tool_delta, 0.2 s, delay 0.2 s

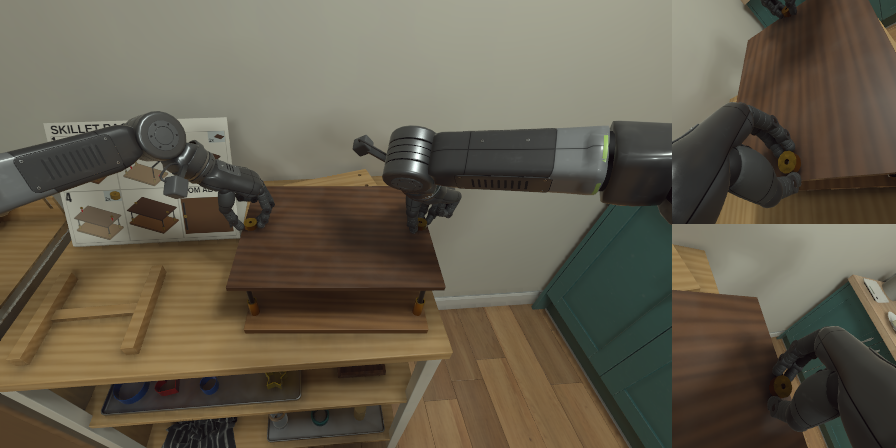R 164 436 460, 0 100 0, 70 0 72, 23, tips 14 28 124, 23 66 126, 6 66 125, -10 43 56, -22 41 51. L -167 436 459, 0 100 0, -93 0 -37, 23, tips 15 -27 124, 24 -65 125, 7 -66 125, -10 -43 56, -22 -42 51. Base. Head 0 44. Camera 1129, 0 69 72, 100 0 0

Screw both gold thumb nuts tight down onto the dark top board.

R498500500500500415506t500497500i500503499m500502499r500499504l500498504 L501500500500500437507t501502500i500497500m500497500r500502504l500503504 B500500500
